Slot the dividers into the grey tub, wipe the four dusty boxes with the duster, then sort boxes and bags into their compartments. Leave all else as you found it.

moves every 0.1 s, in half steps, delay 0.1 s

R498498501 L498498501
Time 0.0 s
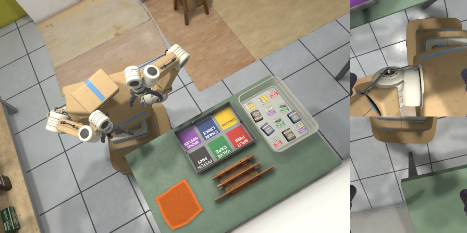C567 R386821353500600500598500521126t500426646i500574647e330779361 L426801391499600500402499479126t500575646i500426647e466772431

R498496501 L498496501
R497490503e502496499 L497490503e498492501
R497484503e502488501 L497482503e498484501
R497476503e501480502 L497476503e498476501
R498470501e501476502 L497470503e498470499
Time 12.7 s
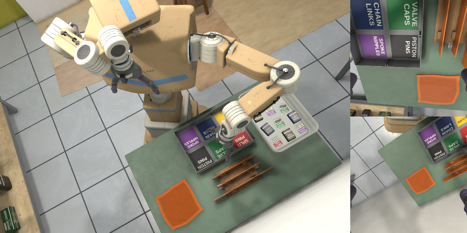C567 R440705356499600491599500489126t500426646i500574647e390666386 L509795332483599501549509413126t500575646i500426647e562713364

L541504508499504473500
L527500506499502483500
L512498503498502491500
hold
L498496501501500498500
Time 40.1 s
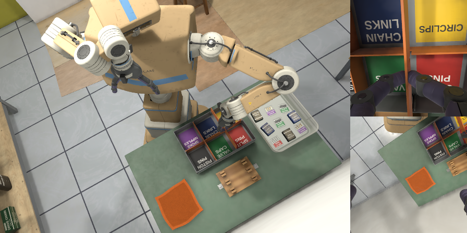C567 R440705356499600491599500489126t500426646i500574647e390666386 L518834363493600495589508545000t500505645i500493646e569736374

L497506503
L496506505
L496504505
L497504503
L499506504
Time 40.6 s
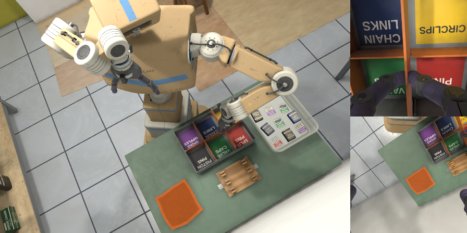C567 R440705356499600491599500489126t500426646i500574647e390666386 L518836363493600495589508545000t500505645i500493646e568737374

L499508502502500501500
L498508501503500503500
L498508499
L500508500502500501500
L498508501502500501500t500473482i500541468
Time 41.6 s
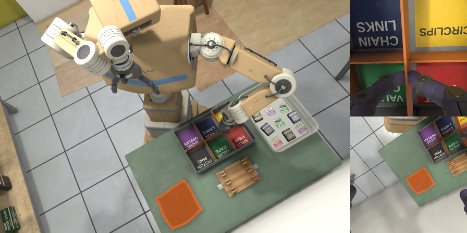C567 R440705356499600491599500489126t500426646i500574647e390666386 L518842363492600498589508546000t500505645i500493646e568740373

L498508501
L498508501e496500493
L498508501
L498508501
L497508503
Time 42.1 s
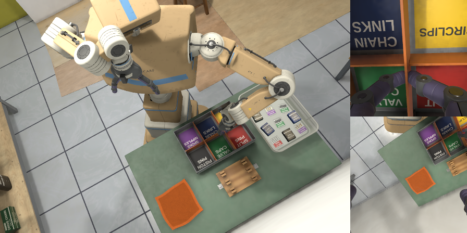C567 R440705356499600491599500489126t500426646i500574647e390666386 L518845363492600498589508546000t500505645i500493646e567740372

L498508501
L498508501
L498506501
L498502501
hold
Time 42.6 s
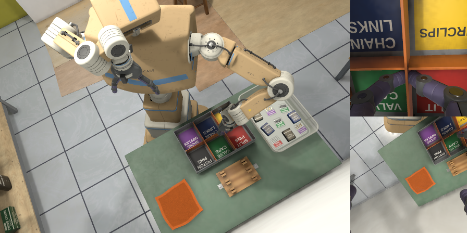C567 R440705356499600491599500489126t500426646i500574647e390666386 L518848363492600498589509546000t500505645i500493646e566742372

hold
L498498501t500483491i500527484
L498500501t500497499i500505498
Lt500502500i500499500
Lt500503500i500497500
Lt500508500i500493500
L499494502t500522500i500479500
L499474504t500529500i500473500
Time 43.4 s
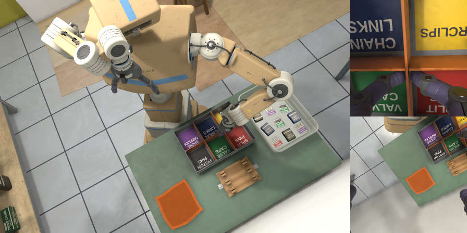C567 R440705355499600491599500489126t500426646i500574647e390666386 L518848363491600498588509546009t500513646i500487646e566742371

L498448501t500521500i500479500
L490420493
L480406476500502500500
L456428442492514498500
L435464409483528493500e441490408
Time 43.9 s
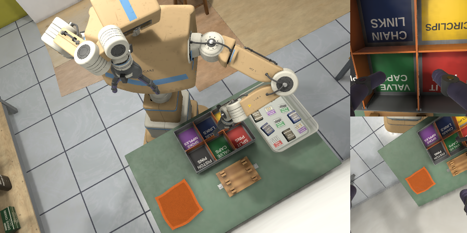C567 R440705356499600490599500489126t500426646i500574647e390666386 L515832359491600497589509544058t500538646i500463647e568736372

L418486385479534492500
L416494380481532495500
L414496384481530495500
L418496385478530496500
L417496383478532496500e420500446
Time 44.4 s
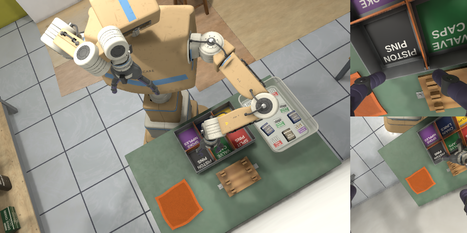C567 R440705355499600491599500489126t500426646i500574647e390666386 L495830330493598482598510516058t500538646i500463647e549736350

L419496383478532496500
L416496380478532496500
L417496381478532496500
L417498381478532496500
L420500386478530496500e407508478
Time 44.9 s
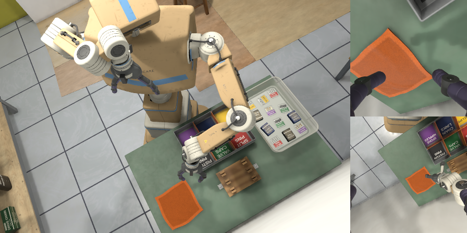C567 R440705355499600490599500489126t500426646i500574647e390666386 L473830298489594468599507486058t500538646i500463647e527737339

L425512391478530496500e401516484
L434528404480528496500
L456556435487518496500
L480576469
L496586491496502501500
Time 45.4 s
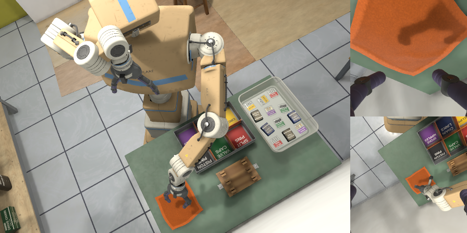C567 R440705355499600490599500489126t500426646i500574647e390666386 L456838275485590459594500466058t500538646i500463647e503743337

L502582501
L505562504
L503542505
L503520505
hold
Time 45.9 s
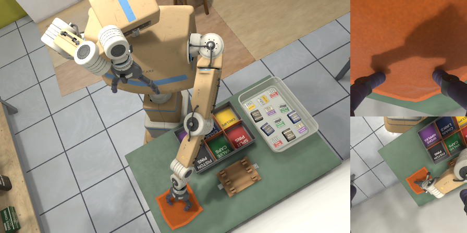C567 R440705356499600490599500489126t500426646i500574647e390666386 L456855274483589458594501465058t500538646i500463647e489758344

hold
hold
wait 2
L501498504
hold
Lt500500501
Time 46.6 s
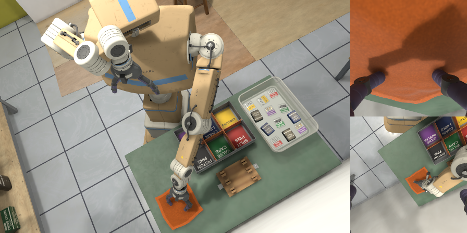C567 R440705356499600491599500489126t500426646i500574647e390666386 L456855274483589458594501465058t500538646i500463646e487760346

hold
hold
L502498507
L500500506
hold
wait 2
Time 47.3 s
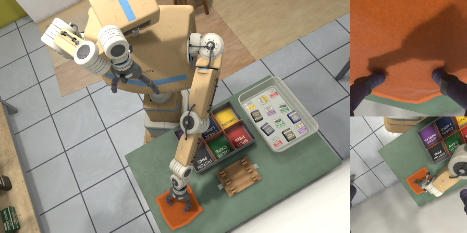C567 R440705356499600490599500489126t500426646i500574647e390666386 L456855274484589457594500465058t500537646i500463646e485761347

Lt500495500i500505501
Li500505500
hold
Lt500494500i500505500
Li500505500
Lt500494499
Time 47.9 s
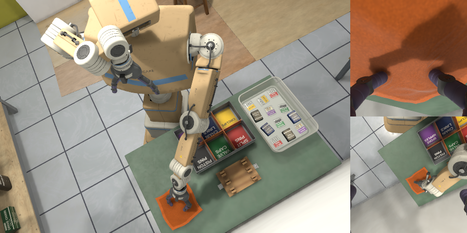C567 R440705356499600491599500489126t500426646i500574647e390666386 L456855274484589457594500465050t500533647i500466646e485761347

Lt500494499i500505500
Lt500494500i500505500
hold
Lt500495500i500505500
Lt500495500i500505500
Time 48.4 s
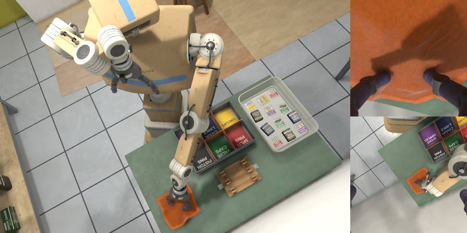C567 R440705356499600490599500489126t500426646i500574647e390666386 L456855274484589457594501465039t500526646i500470646e485761347

Lt500495500i500505500
Lt500495500i500499500
Lt500495500
Lt500495500
Lt500495500
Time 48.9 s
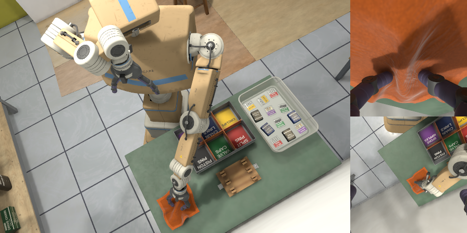C567 R440705356499600491599500489126t500426646i500574647e390666386 L456855274484589457594500465030t500518646i500472646e485761347

Lt500495500
Lt500495500
Lt500495500
Lt500495500
Lt500495500
Lt500495500
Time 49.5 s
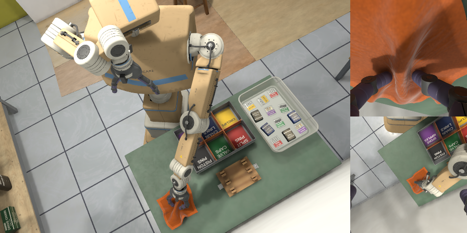C567 R440705356499600490599500489126t500426646i500574647e390666386 L456855274484589457594500465023t500511646i500472646e485761347

Lt500495500
Lt500495500
Lt500495500
Lt500495500
Lt500495498i500508499
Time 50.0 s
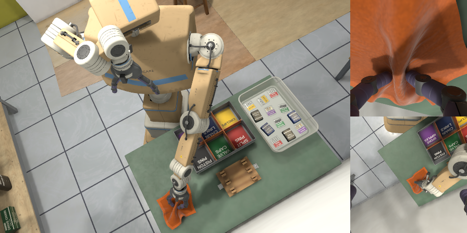C567 R440705356499600490599500489126t500426646i500574647e390666386 L456855274484589457594500465016t500504646i500472646e485761347

Lt500484490i500527491
Lt500476483i500541481
Lt500475482i500540478
Li500539479
hold
L502496507
hold
L504494509
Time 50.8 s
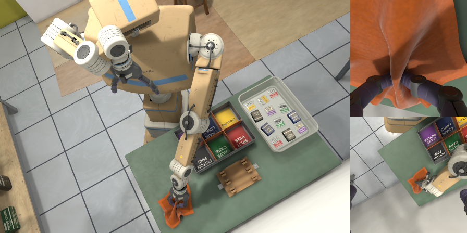C567 R440705356499600491599500489126t500426646i500574647e390666386 L456856274483589458594501465002t500498643i500480644e485761347

L505476512501498498500
L503450511e569460468
L503414511500500500500e583444463
L504392516e585432470
L518382526e584422474
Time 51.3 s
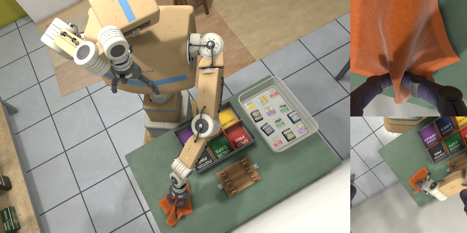C567 R440705355499600491599500489126t500426646i500574647e390666386 L457847276485589458594500466002t500498643i500480644e499753340

L535384537
L572414554507500498500
L604444567511498497500
L626472577516498496500
L631486581516498496500
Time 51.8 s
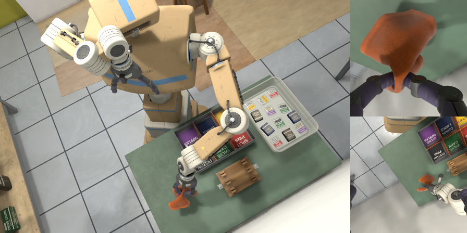C567 R440705356499600491599500489126t500426646i500574647e390666386 L471824286485590460594500466002t500498643i500480644e525737338

L636494584516498494500
L635494582516498494500e604480567
L635494582516498496500e595476575
L636494584516498496500
L632496583514498496500
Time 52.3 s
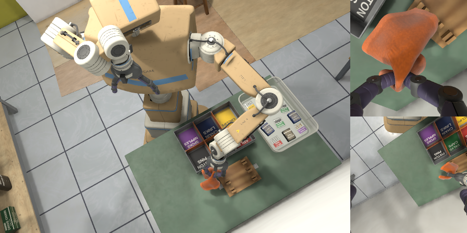C567 R440705356499600491599500489126t500426646i500574647e390666386 L506821306489595470594500467002t500498643i500480644e554732354

L635494582514498496500
L633494581514498496500
L631492579514498494500
L635492580514498494500
L633492581514500496500
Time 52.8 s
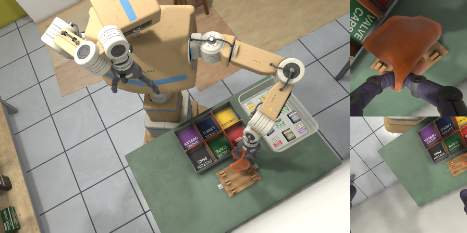C567 R440705356499600491599500489126t500426646i500574647e390666386 L541821326493598481595500468002t500498643i500480644e572728380

L631492581514498496500
L631492579514498496500
L635492582514498494500
L633494581514498494500
L615514572512498495500
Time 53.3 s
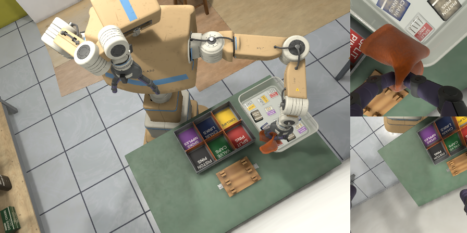C567 R440705356499600491599500489126t500426646i500574647e390666386 L576819346497600493595501469002t500498643i500480644e577726399

L592538555510500494500
L560562536
L529572516
L507574506
L499572502
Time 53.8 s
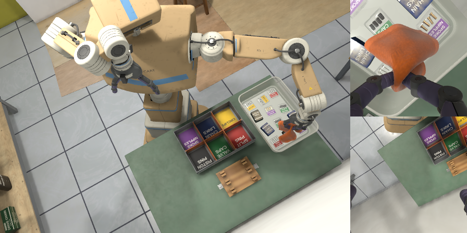C567 R440705355499600490599500489126t500426646i500574647e390666386 L598831358499600500595501470002t500498643i500480644e577728397

L496564501
L495552503
L497530503
hold
hold
